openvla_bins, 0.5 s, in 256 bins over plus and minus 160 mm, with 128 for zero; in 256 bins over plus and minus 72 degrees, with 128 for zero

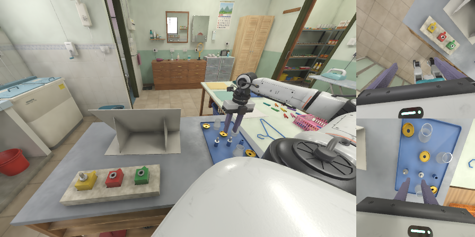R 275 60 626, -1 83 56, 99 -5 9, 39. L -348 93 118, 0 82 57, 62 -44 65, 128. Base. Head -52 34. Camera 535, 0 -83 -57

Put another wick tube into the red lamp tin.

143 144 146 128 128 128 77 128 128 128 128 128 128 255 128 128 128 128 128
